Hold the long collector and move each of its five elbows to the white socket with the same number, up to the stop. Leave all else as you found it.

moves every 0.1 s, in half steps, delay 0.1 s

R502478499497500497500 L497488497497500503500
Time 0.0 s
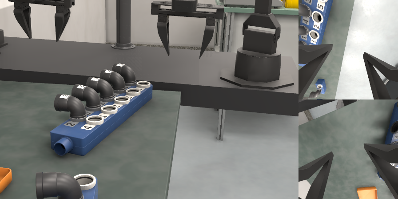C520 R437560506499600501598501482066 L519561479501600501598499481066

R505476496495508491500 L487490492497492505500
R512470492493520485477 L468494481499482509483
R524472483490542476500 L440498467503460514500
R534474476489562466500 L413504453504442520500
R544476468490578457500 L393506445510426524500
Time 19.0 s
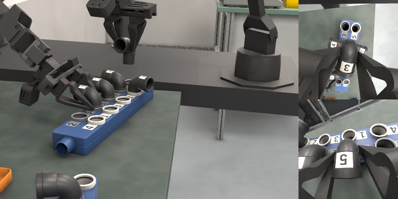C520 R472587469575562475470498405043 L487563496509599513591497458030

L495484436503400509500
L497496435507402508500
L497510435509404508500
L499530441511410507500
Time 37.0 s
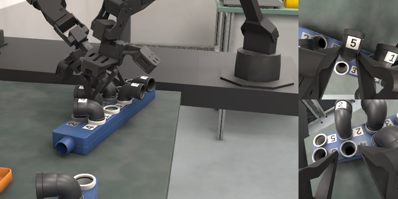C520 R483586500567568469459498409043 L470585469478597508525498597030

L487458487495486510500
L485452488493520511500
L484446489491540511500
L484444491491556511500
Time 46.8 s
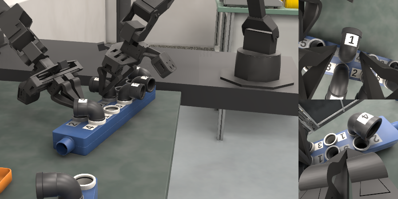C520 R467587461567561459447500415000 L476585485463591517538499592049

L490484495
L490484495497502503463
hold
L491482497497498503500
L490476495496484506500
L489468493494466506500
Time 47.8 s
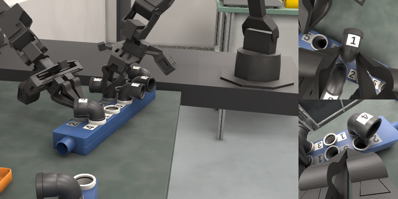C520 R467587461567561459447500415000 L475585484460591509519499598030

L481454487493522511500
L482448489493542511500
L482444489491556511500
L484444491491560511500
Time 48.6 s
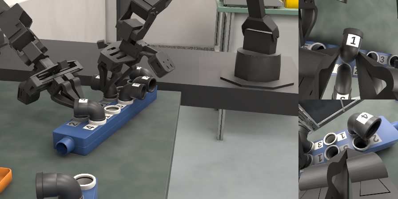C520 R467587461567561459447500415000 L476584484467591523553499585030

L484444497493566511500
L483444499493562511500
L483454499494544508500
L483464499496526506500
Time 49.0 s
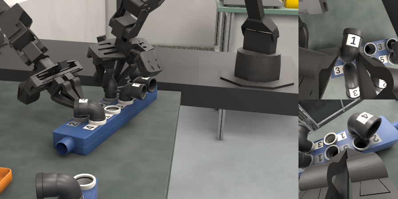C520 R467587461567561459447500415000 L477581485476591533579499561030

L484476501497512503500
L490484501
hold
hold
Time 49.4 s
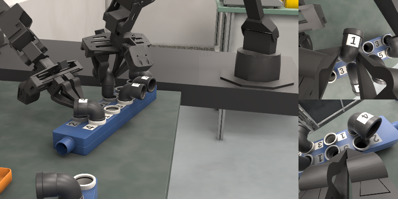C520 R467587461567561459447500415000 L476578485478591535585500552030

L494472496501500502500
L496458493504500501500
L500458481
L505468465500502500500
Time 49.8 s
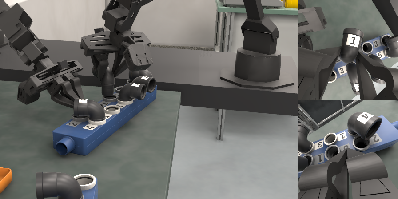C520 R467587461567561459447500415000 L476577485479591536586499552030

L512478437498506501500
L518484416499508503500
L521490406499510503500
L522496408499508503500
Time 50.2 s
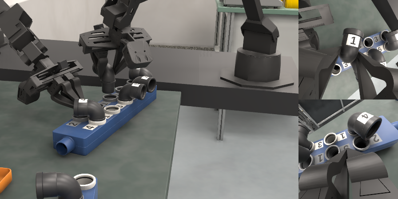C520 R467587461567561459447500415000 L477574479481591538587497549030

L517500431
L507500458497504503500
hold
L495490491
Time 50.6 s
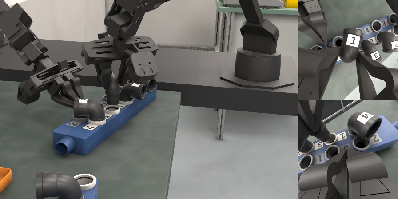C520 R467587462567561459447500415000 L480577467483590539589497546030

hold
hold
L494488496496500501500
L492492496498500501500
L491500499
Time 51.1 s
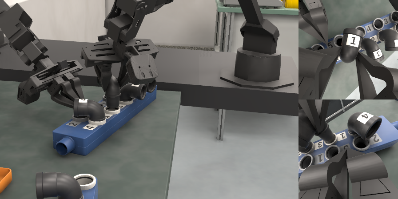C520 R467587462567561459447500415000 L480577466483590539589497546030

L492508501500502500500
L494516502
L496524501498500501500
L500528500499496498500
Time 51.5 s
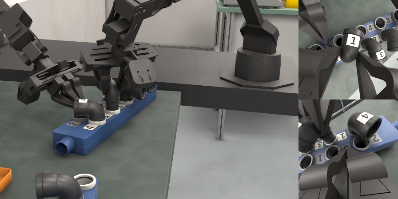C520 R467587462567561459447500415000 L480580466484590540589496545030

L502530499501492496500
L505540503502482493500
L508550504504470492500
L508552506504460492500
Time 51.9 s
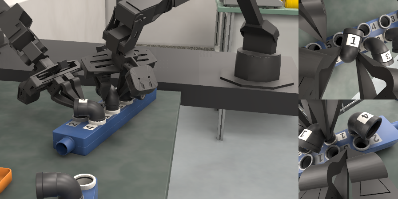C520 R467587462567561459447500415000 L480583466483590539587496549030

L508554506505454490500
L510556505505452490500
L511552507505452490500
L513550506505448490500
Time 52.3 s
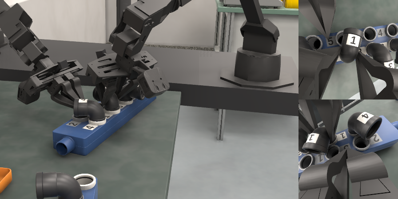C520 R467587462567561459447500415000 L479585466474590535574495567030

L513550506506446487500
L513548506506456487500
hold
hold
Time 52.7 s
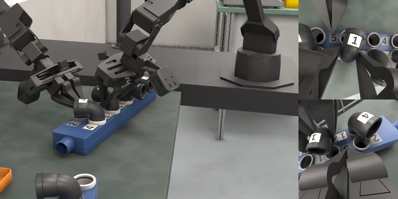C520 R467587462567561459447500415000 L479585466466590527557497582030

R487578523512496511500 L505518503503494495500
R494546513508498506500 L497492497499502503500
R495540510508500504500 L495488497
R494536508506500504500 L494486496497502503516
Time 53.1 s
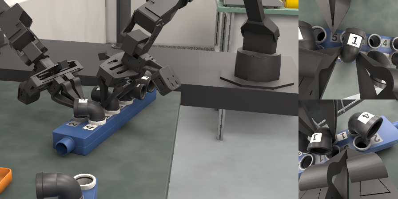C520 R467587462568561459448501415000 L479585466465590526555497583030

R499516503503500501500
R503490497497500499500 L494482496
R506448494494500496500 L494462494495502504500
R508408493490500495500 L494436494491502505500
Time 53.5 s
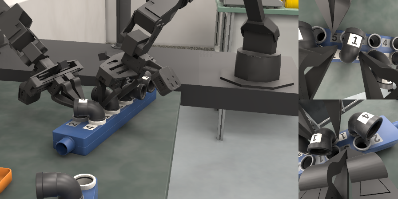C520 R467586462568561459447501415000 L479585466466590526556497583046

R504386499 L496412493
R496368506 L503392495
R476358523 L522382503492500507500
R455368543491500492500 L547388514494500506500
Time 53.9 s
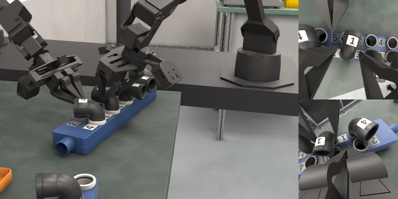C520 R467582462567561458447501415000 L479581466466590527556496583046

R431378557494502494500 L574396519
R418386563494504494540 L591408524495498504520
R424398555494504494540 L584418523
R439416544494502494540 L563432519
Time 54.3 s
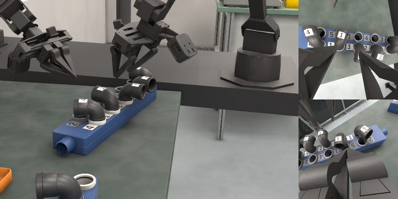C520 R458570471568561459448500415004 L488568469466590526556498583058

R462434525496502493532 L538448513497500503500
hold
R492452503
hold
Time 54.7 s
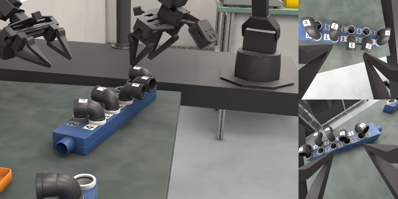C520 R451565477568561459447501415066 L496563471466590526556497583066

hold
hold
hold
hold
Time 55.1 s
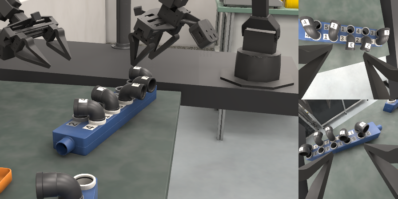C520 R450565477568561459447501415066 L496563471466590527556497583066

hold
hold
hold
hold
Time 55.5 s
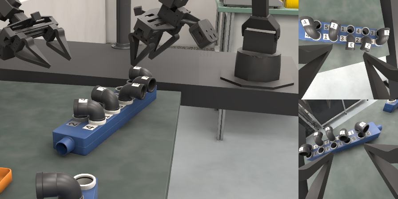C520 R450565477568561459447501415066 L496563471466590527556497583066

hold
hold
hold
hold
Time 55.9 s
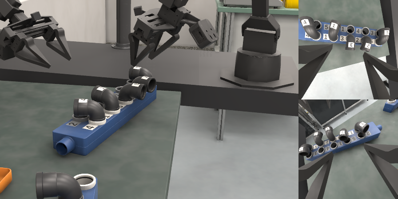C520 R450565477568561459447501415066 L496563471466590527556497583066

done
